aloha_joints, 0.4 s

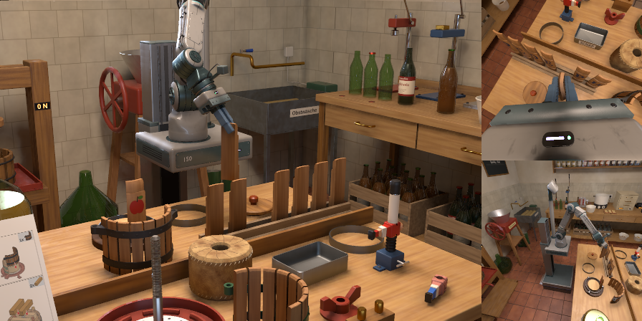R joints 13 17 -18 112 58 46 -100, 569 -147 302, 54 30 -78, 50 -87 1, 12. Torso joints 542. Base. Camera 1958 -1068 681, -79 55 -27, 57 82 0
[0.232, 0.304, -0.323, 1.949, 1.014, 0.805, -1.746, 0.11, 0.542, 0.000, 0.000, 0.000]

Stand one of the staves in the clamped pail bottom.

[0.102, 0.079, -0.427, 2.139, 0.794, 0.425, -1.104, 0.00, 0.542, 0.000, 0.000, 0.000]
